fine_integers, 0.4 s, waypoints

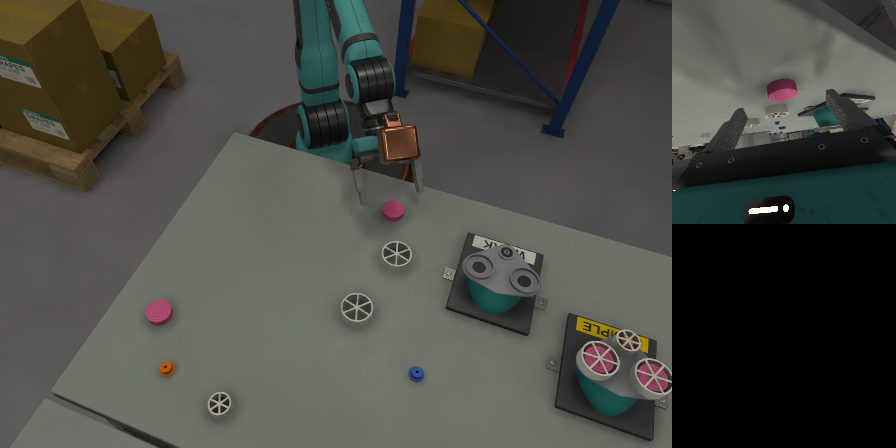R 534 202 43, 65 28 -71, -39 92 0, 110. Camera 1244 164 884, -59 -6 -80, -11 99 0
53406,20170,4300,-4785,23178,1939,11000

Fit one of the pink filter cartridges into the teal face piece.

55039,20818,2648,-4722,23196,1919,6648
